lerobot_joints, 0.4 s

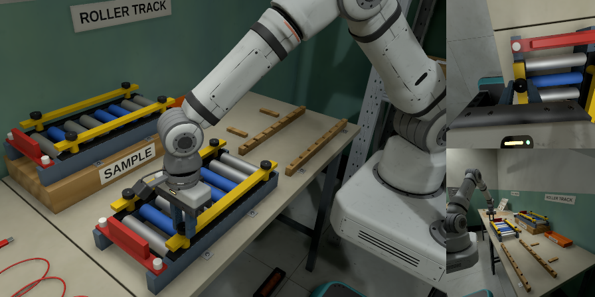R joints -60 39 94 0 46 -31, 347 500 107, 0 1 -100, 100 2 0, 27. Torso joints 539. Base. Camera -51 850 622, 55 -65 -52, -75 -66 2
{"j1.pos": -60.1, "j2.pos": 39.0, "j3.pos": 94.4, "j4.pos": 0.3, "j5.pos": 46.4, "j6.pos": -31.1, "grip.pos": 24, "t1.pos": 539.5, "forward.pos": 0.0, "left.pos": 0.0, "turn_left.pos": 0.0}

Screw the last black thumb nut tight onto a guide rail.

{"j1.pos": -60.0, "j2.pos": 39.2, "j3.pos": 94.0, "j4.pos": 0.2, "j5.pos": 47.2, "j6.pos": -5.6, "grip.pos": 17, "t1.pos": 539.5, "forward.pos": 0.1, "left.pos": -0.1, "turn_left.pos": 0.0}
